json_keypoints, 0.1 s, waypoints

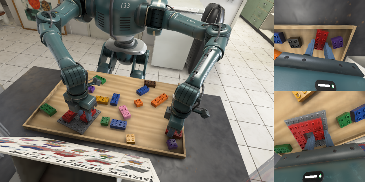R 556 35 38, -1 1 -100, 18 98 1, 31. L 509 390 29, -1 0 -100, 99 -13 -1, 31. Base. Camera 872 296 549, -71 -13 -69, -25 96 8
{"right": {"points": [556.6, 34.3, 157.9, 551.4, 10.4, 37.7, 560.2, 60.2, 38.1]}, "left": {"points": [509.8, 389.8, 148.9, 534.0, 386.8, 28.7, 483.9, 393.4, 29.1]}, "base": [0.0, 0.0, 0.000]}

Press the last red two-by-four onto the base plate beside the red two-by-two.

{"right": {"points": [555.0, 34.3, 145.9, 551.3, 16.6, 25.8, 557.8, 53.6, 26.0]}, "left": {"points": [510.3, 389.8, 148.4, 528.1, 387.7, 28.2, 490.8, 392.6, 28.5]}, "base": [-0.2, -0.2, 0.000]}
